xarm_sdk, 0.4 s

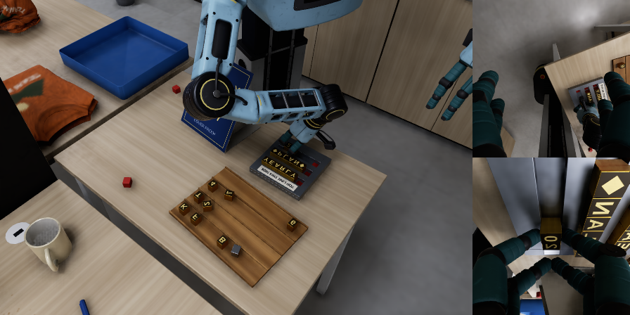R 213 -130 45, -39 -16 -91, 39 -92 -1, 17, tips 19 -17 131, 19 17 131, -19 6 128, -19 -6 128. L 511 38 361, 0 0 -100, 0 -100 0, 112, tips 19 66 131, 19 -66 131, -19 -66 131, -19 66 131. Base. Camera 811 -626 836, -59 32 -75, 47 88 0
right.set_servo_cartesian([213.2, -130.1, 45.3, -179.6, 24.7, 22.9])
right.set_gripper_position(131)
right.move_thumb(18.6, -16.8, 130.9)
right.move_index(18.6, 16.6, 131.1)
right.move_middle(-18.6, 6.3, 127.8)
right.move_ring(-18.6, -6.2, 127.8)
left.set_servo_cartesian([510.6, 38.3, 360.6, -179.9, 0.1, 0.0])
left.set_gripper_position(850)
left.move_thumb(18.6, 66.1, 131.0)
left.move_index(18.6, -66.1, 131.0)
left.move_middle(-18.6, -66.1, 131.0)
left.move_ring(-18.6, 66.2, 131.0)
base.move(0.0, 0.0, 0.0)

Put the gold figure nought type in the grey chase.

right.set_servo_cartesian([212.6, -131.0, 44.0, -179.6, 24.7, 22.9])
right.set_gripper_position(211)
right.move_thumb(18.6, -21.9, 131.2)
right.move_index(18.6, 21.9, 131.1)
right.move_middle(-18.6, 12.0, 128.1)
right.move_ring(-18.6, -11.9, 128.1)
left.set_servo_cartesian([510.6, 38.3, 360.5, -179.9, 0.1, 0.0])
base.move(0.0, 0.1, 0.0)
